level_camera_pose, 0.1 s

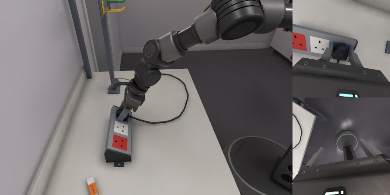R 437 303 1039, 0 100 0, 68 0 74, 110. L -106 513 556, -50 86 -2, -5 0 100, 48. Camera 1428, -1 62 79, 100 2 0
R609576510500600500568500574110 L473628389450586498495500600048

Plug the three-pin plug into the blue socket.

L474628389450586498495500600066
